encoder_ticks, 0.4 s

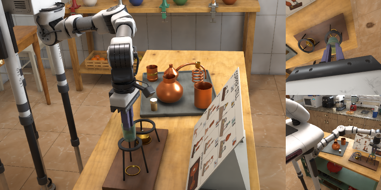R joints 7 104 98 64 74 89 -70, 739 -402 1023, 0 1 -100, 0 -100 -1, 15. Torso joints 679. Base. Camera 1115 -1192 1592, -33 81 -48, 94 34 -6
2127,3235,3167,2779,2888,3063,1254,15,679,0,0,2048

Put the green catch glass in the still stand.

2119,3228,3168,2793,2892,3049,1249,19,679,0,0,2048
